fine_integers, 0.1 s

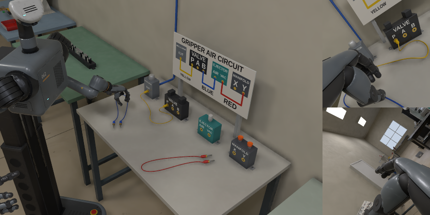R 252 -544 1264, 87 46 17, 44 -89 14, 96, tips 17 -13 122, 29 106 123, 6 107 125, -18 107 121. L 305 400 957, 20 8 -98, -56 -81 -18, 27, tips 17 -25 124, 25 -68 125, 6 -68 125, -13 -41 66. Base. Camera 836 -1139 2059, -16 80 -58, 98 20 1
25179,-54426,126355,-17789,-5757,-21974,9600,1684,-1268,12194,2905,10595,12350,560,10699,12462,-1797,10678,12109,30478,40021,95676,-28509,9159,-2600,2657,1696,-2514,12368,2544,-6813,12482,560,-6831,12473,-1314,-4052,6633,0,0,0

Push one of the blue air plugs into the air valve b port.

25199,-54403,126365,-17796,-5755,-21971,9600,1682,-1267,12195,2905,10593,12350,560,10697,12462,-1797,10676,12109,30149,37638,94659,-27369,13016,-1652,2654,1720,-2519,12401,2562,-6854,12474,560,-6862,12464,-1327,-4083,6657,1,0,-5
